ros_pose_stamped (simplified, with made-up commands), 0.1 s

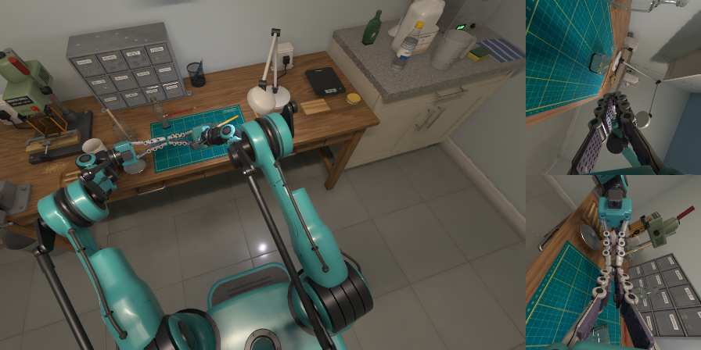R 736 138 119, 43 86 -27, 67 -9 74, 6. L 743 187 114, 29 -94 -18, 54 0 84, 7. Camera 42 -19 865, 49 -16 -86, -30 -95 0
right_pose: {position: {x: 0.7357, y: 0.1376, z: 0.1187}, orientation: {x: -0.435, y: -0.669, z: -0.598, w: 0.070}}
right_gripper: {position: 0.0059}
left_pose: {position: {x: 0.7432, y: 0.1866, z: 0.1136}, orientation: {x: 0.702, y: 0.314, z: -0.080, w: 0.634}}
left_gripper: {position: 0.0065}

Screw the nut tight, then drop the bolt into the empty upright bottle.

right_pose: {position: {x: 0.7354, y: 0.1379, z: 0.1188}, orientation: {x: -0.575, y: -0.553, z: -0.567, w: 0.206}}
right_gripper: {position: 0.0001}
left_pose: {position: {x: 0.7434, y: 0.1868, z: 0.1136}, orientation: {x: 0.702, y: 0.314, z: -0.080, w: 0.634}}
left_gripper: {position: 0.0003}
